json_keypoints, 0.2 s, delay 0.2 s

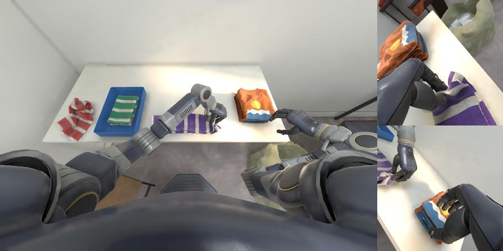R 359 -389 177, 32 19 -93, 81 46 37, 44, tips 15 17 125, 21 76 125, 4 76 126, -13 77 122, -28 79 109. L 449 -153 52, 0 7 -100, 1 100 7, 5, tips 14 -31 126, 22 -49 125, 5 -52 127, -12 -48 122, -28 -49 109. Base. Head 0 62. Camera 98 -2 666, 47 0 -88, 0 -100 0
{"right": {"points": [320.2, -411.1, 288.0, 332.9, -403.5, 164.7, 384.8, -373.9, 188.6], "thumb": [15.0, 17.0, 124.7], "index": [20.7, 76.3, 125.4], "middle": [3.9, 76.3, 125.8], "ring": [-12.7, 76.9, 121.8], "little": [-27.8, 78.8, 109.4]}, "left": {"points": [448.6, -161.1, 171.8, 449.0, -140.4, 52.9, 448.6, -164.9, 51.2], "thumb": [13.7, -31.4, 125.9], "index": [22.2, -49.5, 125.3], "middle": [4.6, -52.4, 126.8], "ring": [-12.4, -48.1, 121.8], "little": [-27.9, -49.3, 109.2]}, "base": [0.0, 0.0, 0.000], "head": [-0.001, 1.081]}

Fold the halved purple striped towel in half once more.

{"right": {"points": [320.2, -410.9, 288.3, 332.8, -403.4, 164.9, 384.8, -373.7, 188.9], "middle": [3.8, 75.9, 126.2]}, "left": {"points": [448.5, -136.5, 200.0, 448.7, -122.3, 80.4, 448.6, -142.3, 79.7], "thumb": [17.0, -56.5, 117.6], "index": [20.0, -40.0, 121.4], "middle": [4.9, -44.2, 123.1], "ring": [-12.2, -47.4, 121.2], "little": [-27.7, -50.0, 109.2]}}
